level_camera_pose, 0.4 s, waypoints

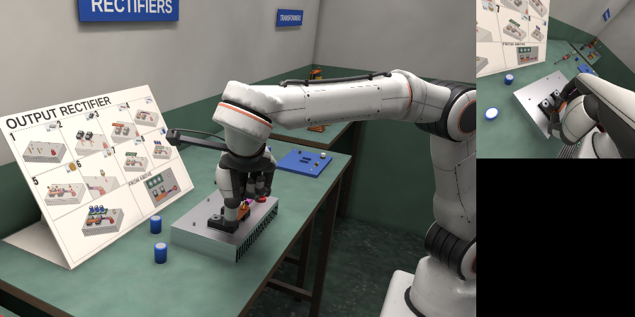R 10 403 709, -1 100 0, 8 0 100, 0, tips 24 52 155, 26 81 157, 9 64 89, -14 61 80, -31 60 73. Base. Camera 476, 2 36 93, 100 -6 0
R502601427499600500508500600000t500500500i500500500m500500500r500500500l500500500 B500500500

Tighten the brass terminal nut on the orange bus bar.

R503600427500600501453499588003t500498500i499503500m500499509r500496507l501497506
